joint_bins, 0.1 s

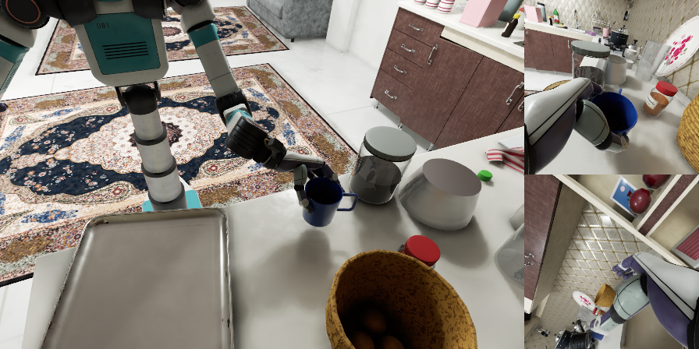R joints -1 42 15 124 -86 35 -121, 493 -231 305, 26 96 12, 97 -26 -4, 93, tips 15 -10 122, 21 103 119, 4 105 123, -13 105 119, -28 101 98. L joints 33 13 -13 88 -35 -88 122, 666 342 101, 75 17 -64, 22 -97 -1, 73, tips 15 -5 123, 21 -97 121, 4 -91 123, -13 -88 120, -28 -88 105. Torso joints 517. Camera 1015 35 595, -66 29 -69, 37 93 4

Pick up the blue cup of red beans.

128 128 129 127 129 128 127 255 128 128 128 128 128 128 128 128 128 128 128 128 128 128 128 125 130 128 136 138 133 118 164 128 128 128 128 128 128 128 128 128 128 128 128 128 128 128 128
